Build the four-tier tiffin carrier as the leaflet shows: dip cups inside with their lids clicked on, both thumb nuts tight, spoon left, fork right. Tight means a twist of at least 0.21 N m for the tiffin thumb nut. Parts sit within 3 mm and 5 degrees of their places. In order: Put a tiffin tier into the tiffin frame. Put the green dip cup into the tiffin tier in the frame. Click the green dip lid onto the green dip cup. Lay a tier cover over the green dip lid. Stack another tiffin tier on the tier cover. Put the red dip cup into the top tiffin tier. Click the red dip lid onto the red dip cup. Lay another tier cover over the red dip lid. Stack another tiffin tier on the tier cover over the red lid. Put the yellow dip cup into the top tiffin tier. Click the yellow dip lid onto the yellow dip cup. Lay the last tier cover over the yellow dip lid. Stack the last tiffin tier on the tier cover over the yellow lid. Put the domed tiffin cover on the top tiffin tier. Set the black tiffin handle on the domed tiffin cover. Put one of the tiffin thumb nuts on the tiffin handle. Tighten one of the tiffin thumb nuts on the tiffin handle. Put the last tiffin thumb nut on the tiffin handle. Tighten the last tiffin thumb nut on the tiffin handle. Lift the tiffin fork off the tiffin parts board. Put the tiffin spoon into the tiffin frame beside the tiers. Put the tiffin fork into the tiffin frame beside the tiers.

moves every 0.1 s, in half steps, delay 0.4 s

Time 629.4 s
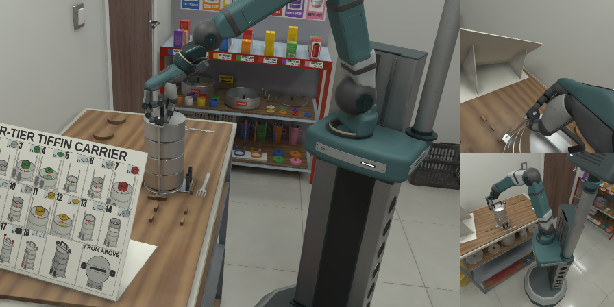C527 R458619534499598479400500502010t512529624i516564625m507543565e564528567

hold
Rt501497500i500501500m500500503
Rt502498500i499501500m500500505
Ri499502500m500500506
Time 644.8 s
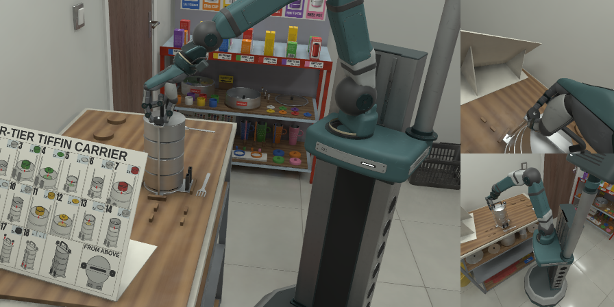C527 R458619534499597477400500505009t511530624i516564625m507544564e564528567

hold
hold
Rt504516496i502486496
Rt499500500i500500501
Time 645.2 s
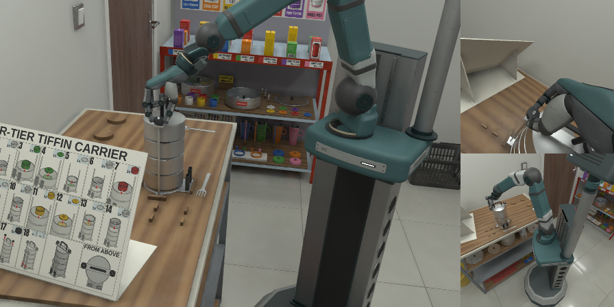C527 R458619534498597474400500509010t513530624i516564625m507545563e564528568

Rt500498500i500502500
Rt500496500i500504500
hold
hold
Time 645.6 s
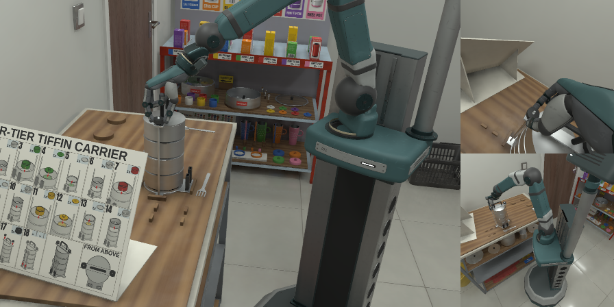C527 R458619534498597474400500509011t513529624i516565625m507545563e564528568

Rt501497500m500499504
Ri499501500m500499507
Rm500498507
Rt501499500m499500506
Rm499500504
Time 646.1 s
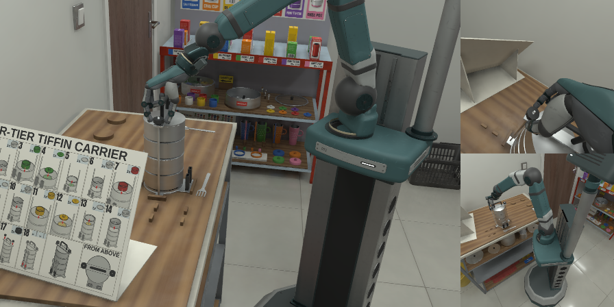C527 R458619534498597474400500509016t513525624i516569625m507545563e564528568

Rt501500500
Rm500500502
hold
hold
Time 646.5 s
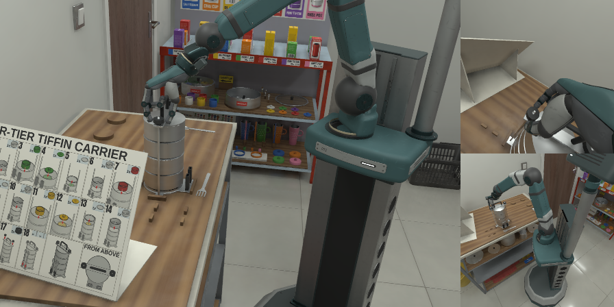C527 R458619534498597474400500509018t514523624i515570625m507543571e564528568

R499500496522470501500
R498498491546440504500
R499498487557420510500
R503500488559416519500
R506502489556418526500
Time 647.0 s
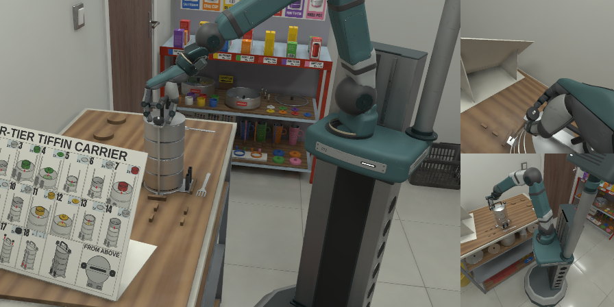C527 R458619534498597475400500507018t515523624i515570625m506543574e564528568

R508502491549426531500t500504500i500495500
R507502495530454521500
R502500498512482509500t500504500i500495500
R500500498t500504500i500495500
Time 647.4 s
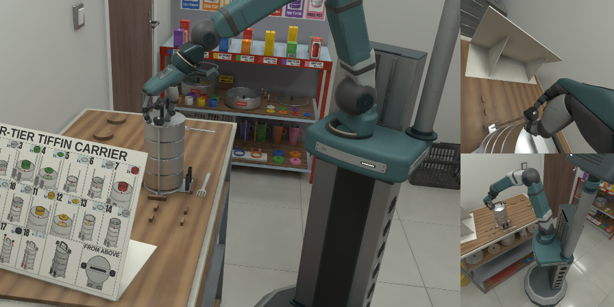C527 R457619533487598518416499446018t515523624i515570625m506543574e563529566

Ri499500500
Rt501507499i501492498m500501499
Rt502516495i503483494m500500497
Rt503524492i505475491
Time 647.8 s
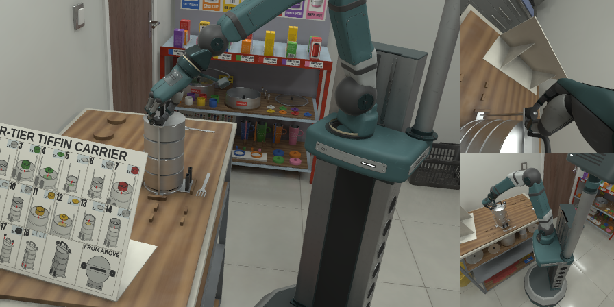C527 R458619533473592527429500430013t515527624i515566626m506543574e565528566

R500500500497504497500i504477491m500500497
R498498502484522488500i503476491m500500497
R495498503470544477500t503524492m500500497
R494498507461560473500m500500497
R494498509456568476500
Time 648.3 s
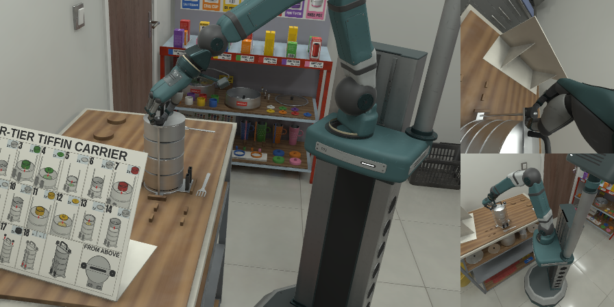C527 R458619533473593527428500430010t515529624i518564625m506543571e565528566

R497500512452570484500t508524491i501478491m500500497
R499500512451570490500
R501500513452566494500t511524492m500500497
R502502511457556499500
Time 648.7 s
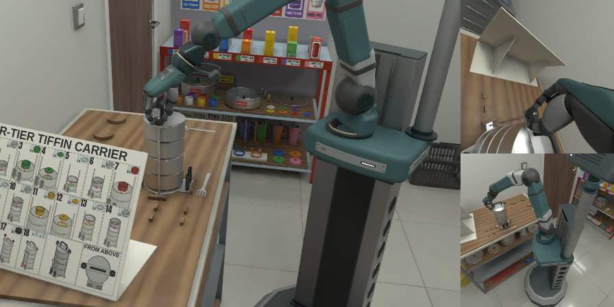C527 R457619533494599511410499457009t511529624i519563625m506543567e562529566

R502500511471536500500t514523492m500501498
R500500508
Rt518522493m500501499
hold
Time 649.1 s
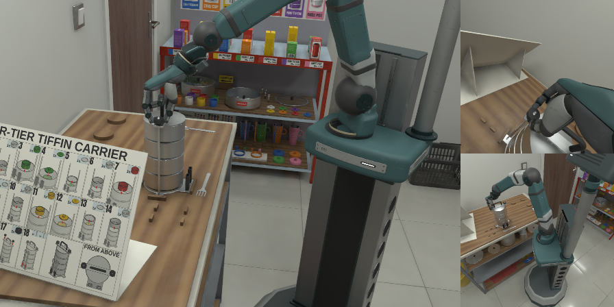C527 R457619533498597475400500508008t507530623i518563625m506543564e564528567

Rt520522493i501477491
hold
Rt513518495i500481493
Rt505506499i499493498
Rt499499500i499501500
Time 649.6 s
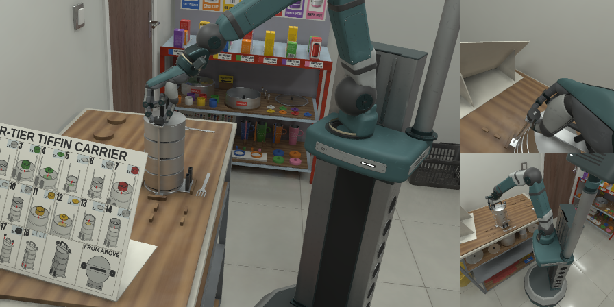C527 R457619534496595470401500514008t506531623i519563625m506545563e564528568

Rt500497500i500503500
Rt501495500i500505500
hold
hold
Rt504497501i499501500m500499504
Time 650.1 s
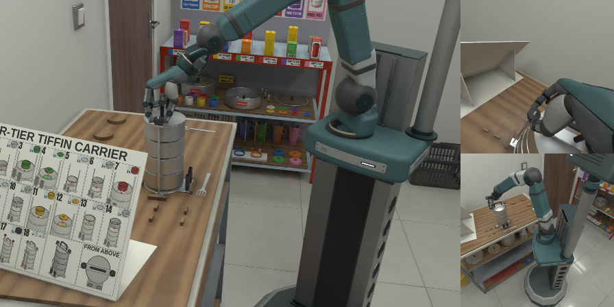C527 R458619534496595470401500514010t505530623i519565626m506545563e564528568

Rt506498501i498501499m500498507
Rt507498502i497501500m500498508
Rt505499501m500500506
Rm500501505
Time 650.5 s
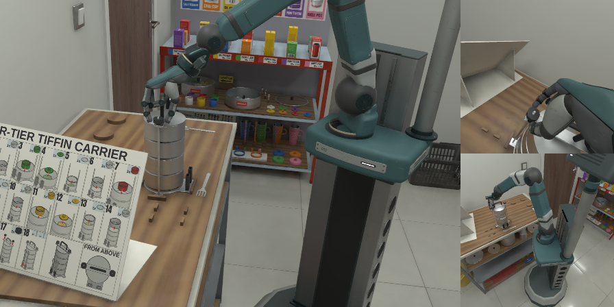C527 R457619534496595470401500514016t506526623i519569626m506545563e564528568

Rt502500500i499500500
hold
hold
R499500496518476500500
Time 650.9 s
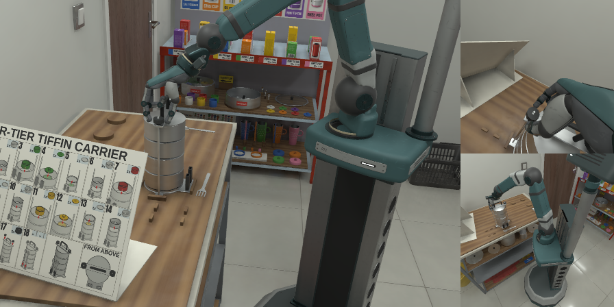C527 R457619534496595470401500514018t513524624i516570626m506543571e564528568

R497498493539452500500
R498498491549436502500
R500498490551430509500
R504500489548430514500
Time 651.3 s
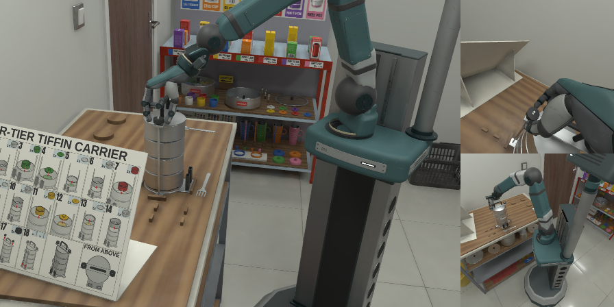C527 R457619534496596471401500513018t515524624i515571626m506543574e564528568

R506500491541438517500t500505500i500494500
R503500495526462512500
Ri500494500
R500502498502498500500t500499500i500493500
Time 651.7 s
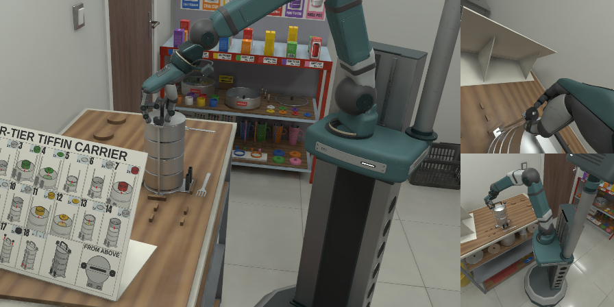C527 R457619534496600508408499462018t515524624i515571626m506543574e562529566

Rt501506499i501492498
Rt502520494i503480493m500500498
Rt503533487i505470486m500500497
R502500500t504535485i506468484
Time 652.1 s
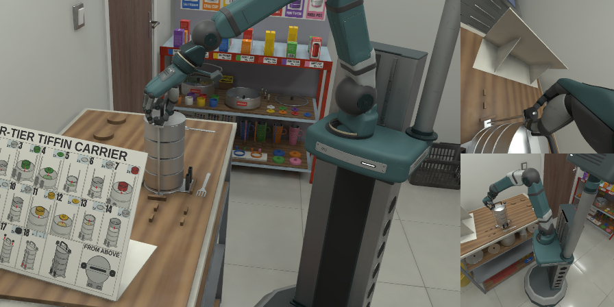C527 R457619534488598518416500446013t515526625i515565626m506544574e562529566

R502500500498502500500i506467484m500500497
R500500500491514494500t504534486m500500497
R500498502482528490500m500500497
R497498505476538489500m500500497
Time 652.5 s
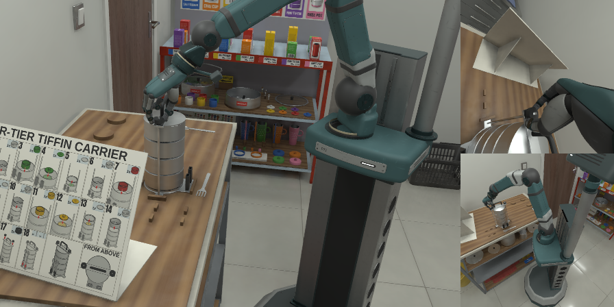C527 R457619534488598518416500446010t515529624i517563626m506544572e562529566

R498498508472542490500
R498500508471544492500t508534485m500500497
R500500508471542492500
R500500510473540494500m500500497
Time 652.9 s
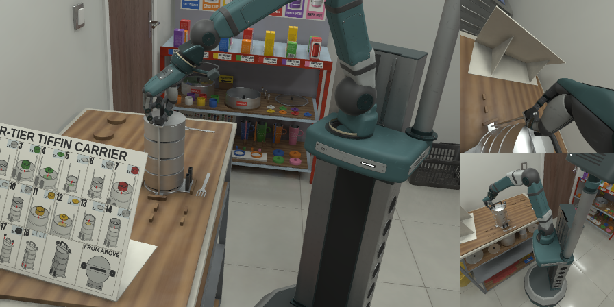C527 R457619533496600508408499461009t512529624i515563625m507544568e562529566

R500500510474536496500
R500500508484524499500t515533486m500501498
hold
hold
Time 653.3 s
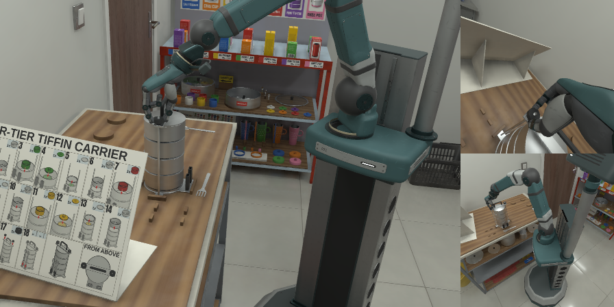C527 R457619533501600491401500486008t508530623i516563625m507544565e562529567

Rt514525491i503475489
Rt505509498i501491497
R501500504t500499500i499501500
Rt498496500i495503500
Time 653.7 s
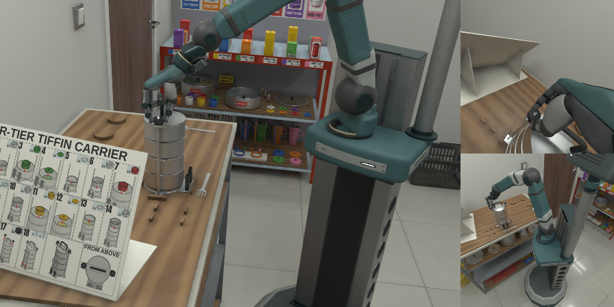C527 R457619533500598481400500500008t506531623i517563625m507545563e563529567

Rt499494500i498504500
Rt504492501i498506500m500499505
Rt507495501i498506499m500500506
Rt507497501i497503499m500500506
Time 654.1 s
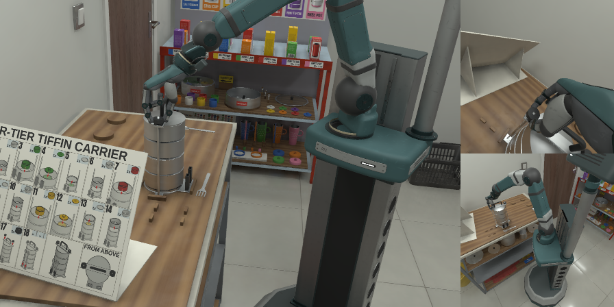C527 R457619534500598481400500500010t506530623i519565626m507545563e563529567

Rt505500501i498500500m500500506
Rt503500501i499499500m500499505
hold
hold
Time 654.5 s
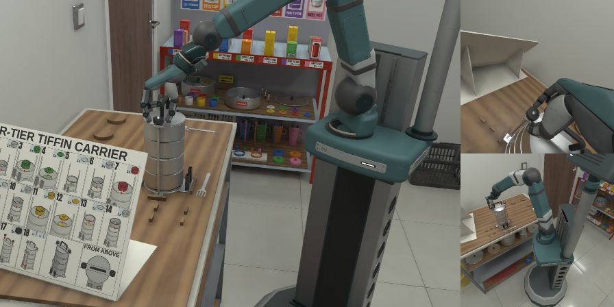C527 R457619534500598481400500500020t512523624i516571625m507544568e563529567

Rm500500501
hold
hold
R499500496518476502500
R497500493536450506500
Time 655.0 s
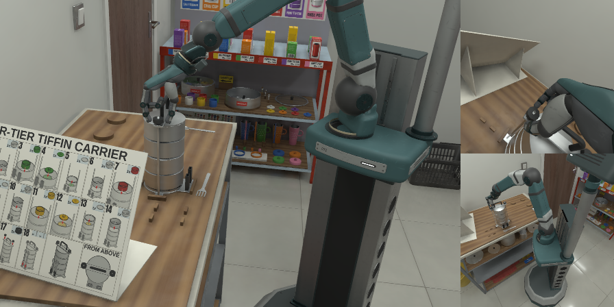C527 R457619534500598481400500500019t514523625i515571625m507543573e563529567

R498500491543438509500
R502500492541442511500t501506500i500495500
R503498495525462509500
Rt500506500i500495500
Rt500501500i500495500
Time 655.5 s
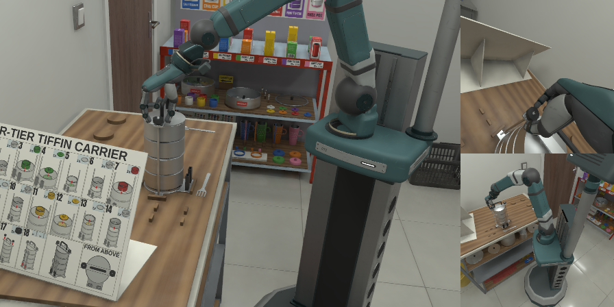C527 R457619534500600497403499478019t514523625i515571625m507543574e562529567

Ri500495500
Rt501508498i501493498
Rt501517495i502487496m500500497
Rt502524492i503481493
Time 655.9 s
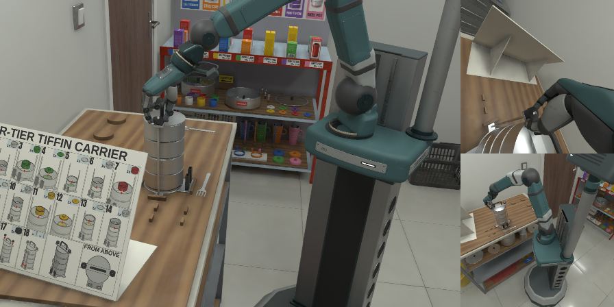C527 R457619534494599511410499457012t515527625i515566626m507543574e562529566

R500500500498502500500m500500497
R498498500493512496500i503480493m500500497
R498498502485524493500m500500497
R497500503479532491500t503522493m500500497
R499500506477536493500
R498500508475536495500m500500497
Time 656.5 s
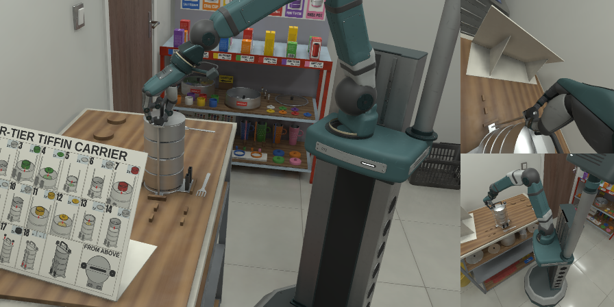C527 R457619534494599510409499458010t515529624i515564625m507543571e562529566

R498500508474536496500
R500500508476534497500t509522493i503481493m500500497
R500500508478530497500
R500500508486518499500t512522493m500501498
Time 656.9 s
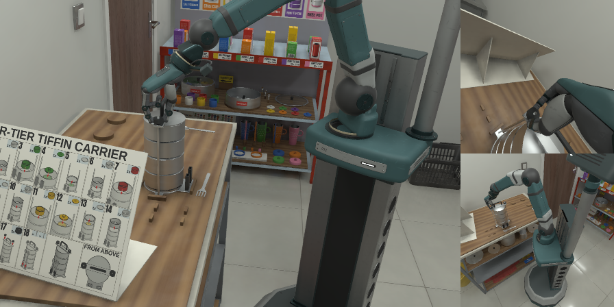C527 R457619534501600496402500480009t511529624i515564625m507544568e561529566

hold
Rt515522493
hold
hold
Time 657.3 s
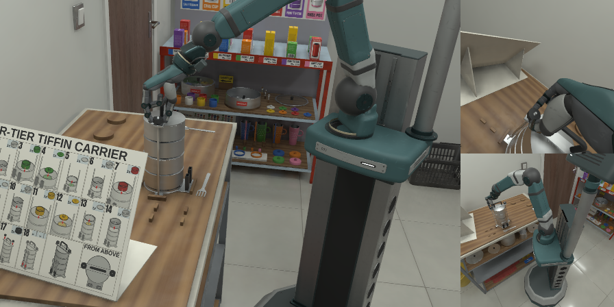C527 R457619534499598479400500502009t507530623i515564625m507544564e563529567

Rt508511498i501490497
Rt499500500i500499500
Rt500498500i500502500
Rt501496500i500504500
Rt504494500i500505499m500499503
Rt506494501i500505500m500499506
Rt506497501i500502500m499499507
